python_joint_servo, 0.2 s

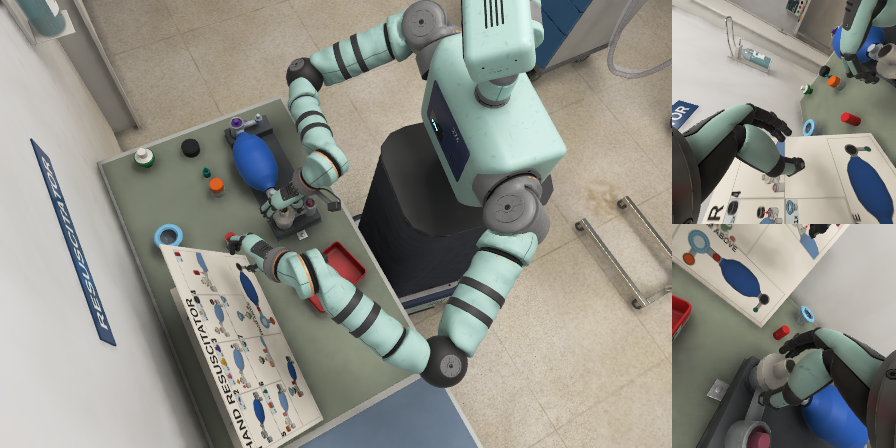R joints 65 24 -59 110 73 -129 127, 466 6 83, 0 0 -100, 100 -3 0, 59, tips 12 4 104, 20 75 105, 5 75 106. L joints 62 58 -42 104 85 -56 1, 584 128 192, 42 -9 -90, -41 87 -28, 35, tips 13 -16 105, 20 -63 105, 5 -63 105. Torso joints 236. Base. Camera 576 465 1156, -19 -34 -92, -95 30 8
right.servo_j([1.137, 0.424, -1.026, 1.921, 1.268, -2.244, 2.214])
right.gripper.move(0.059)
right.move_thumb(0.012, 0.004, 0.104)
right.move_index(0.020, 0.075, 0.105)
right.move_middle(0.005, 0.075, 0.106)
left.servo_j([1.079, 1.004, -0.728, 1.813, 1.482, -0.973, 0.021])
left.gripper.move(0.035)
left.move_thumb(0.013, -0.016, 0.105)
left.move_index(0.020, -0.063, 0.105)
left.move_middle(0.005, -0.063, 0.105)
torso.move(0.236)
base.move(0.000, 0.000, 0.000)

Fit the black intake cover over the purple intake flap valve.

right.servo_j([1.153, 0.421, -1.013, 1.924, 1.316, -2.296, 2.263])
right.gripper.move(0.062)
right.move_thumb(0.013, 0.001, 0.104)
right.move_index(0.020, 0.077, 0.105)
right.move_middle(0.005, 0.077, 0.106)
left.move_index(0.020, -0.063, 0.106)
